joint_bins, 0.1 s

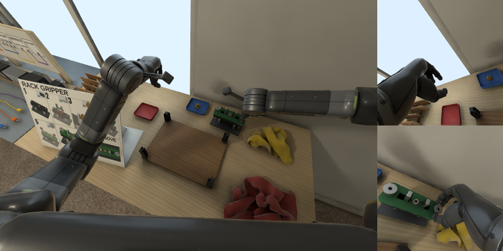R joints 89 45 -112 110 44 -80 112, 479 -232 100, 0 1 -100, 83 -56 -1, 24, tips 16 27 124, 24 66 125, 6 66 125, -10 40 63, -21 39 57. L joints 40 23 -29 120 15 -88 33, 522 129 258, 35 -7 -93, -93 11 -36, 13, tips 15 -27 124, 15 -66 125, 6 -44 74, -10 -40 66, -21 -39 60. Torso joints 343. Base. Head 2 55. Camera 69 2 623, 56 2 -83, 4 -100 0

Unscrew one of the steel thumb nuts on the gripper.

124 117 134 113 145 109 155 65 128 129 128 128 128 128 128 127 128 128 128 128 128 128 128 128 128 128 128 128 128 128 35 128 128 128 128 128 128 128 128 128 128 128 128 128 128 128 128 128 128 128 128 128
